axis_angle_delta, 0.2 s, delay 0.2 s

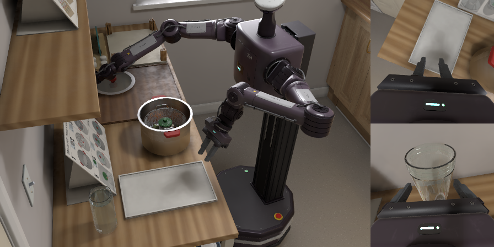R 844 -426 103, 88 -23 -41, -25 -97 0, 110. L 448 284 161, 54 9 -84, 17 -99 0, 34. Base. Camera 944 1296 1263, -29 -71 -64, -93 37 1

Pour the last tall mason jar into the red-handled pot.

right position: -7.1 -0.3 2.8; rotation: 0.27 0.95 0.13 5.0; gripper: 7.0
left position: 8.0 1.3 -0.4; rotation: 0.13 -0.98 -0.16 9.4; gripper: 7.1
base: 0.0 0.0 0.0
